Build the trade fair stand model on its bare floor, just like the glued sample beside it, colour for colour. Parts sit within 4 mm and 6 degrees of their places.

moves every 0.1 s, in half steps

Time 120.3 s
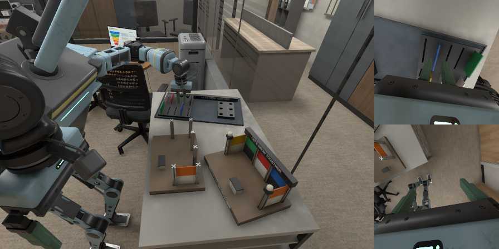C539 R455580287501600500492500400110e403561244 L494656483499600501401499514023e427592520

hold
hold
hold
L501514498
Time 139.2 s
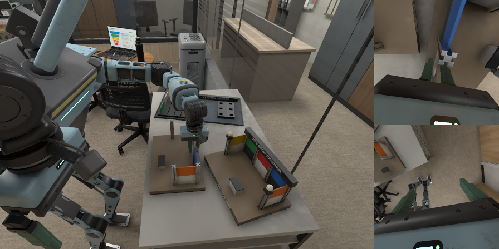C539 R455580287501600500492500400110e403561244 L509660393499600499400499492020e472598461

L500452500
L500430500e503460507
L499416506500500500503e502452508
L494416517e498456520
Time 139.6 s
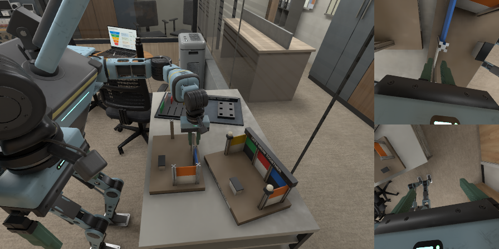C539 R455580287501600500492500400110e403561244 L509648393499600499400499492021e472591462

L488426539500502500500e491462539
L481444570501504503500
L476458593499506502500
L473478603500506500500
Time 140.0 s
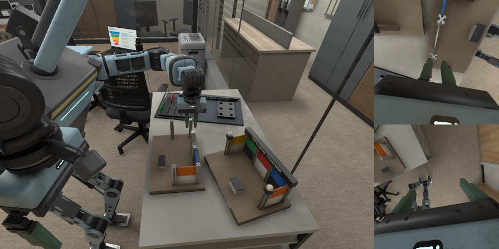C539 R455580287501600500492500400110e403561244 L506633407499600499400499494023e468585475

L472490605502506501500
L472498605502506501500e452500588
L473506607502506501500e442498589
L473510607500506500500
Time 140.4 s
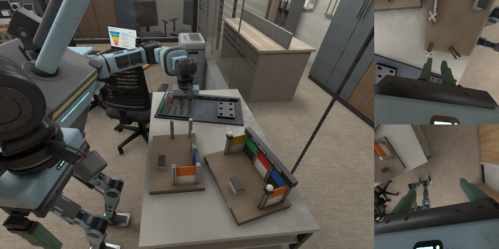C539 R455580287501600500491500400110e403561244 L501632427499600500400499498023e458585495

L474510606500506500500
L472518605502506501500
L475516604502506501500
L475520604500506500500
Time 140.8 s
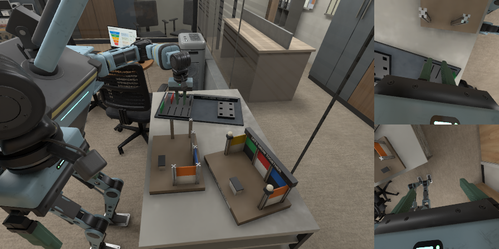C539 R455580287501600500492500400110e403561244 L494635453499600500400499503023e443587510

L474522606500504500500
L472526605502504501500
L473526603502506501500
L474528601500506500500
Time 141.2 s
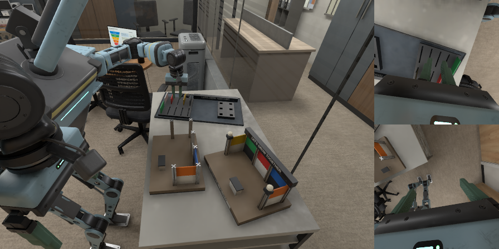C539 R455580287501600500492500400110e403561244 L489640473499600500400499507023e426589521

L476530602500506500500
L476534602
L475534599501504498500
L477536596501506498500
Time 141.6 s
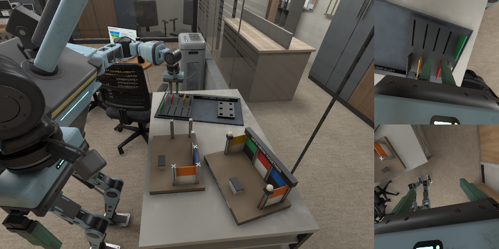C539 R455580287501600500492500400110e403561244 L483647497499600500401499511023e411589526

L479538585
L482536569502504501500
L487530548
L494526529
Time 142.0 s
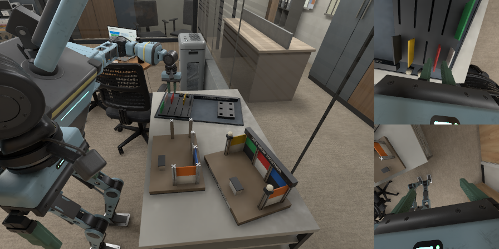C539 R455580287501600500492500400110e403561244 L479654512498600500401498514023e404588527

L498518515
L499508506
hold
hold
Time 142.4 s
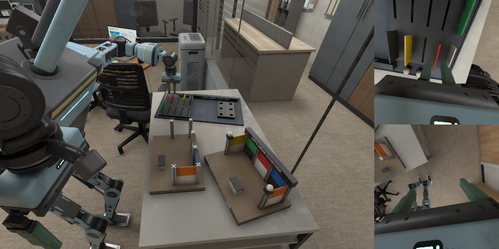C539 R455580287501600500492500400110e403561244 L479657515498600501401498514023e404588527

L501514498
L501530498
L500534500
L500528500
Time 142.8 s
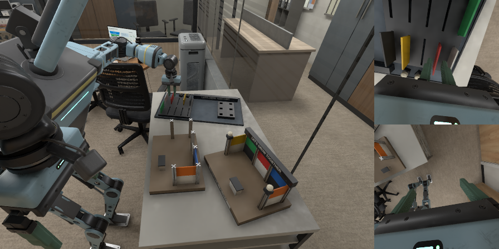C539 R455580287501600500492500400110e403561244 L479662514498600501401498514023e405589527

L500514500
hold
L500500500
L500500500498500499477
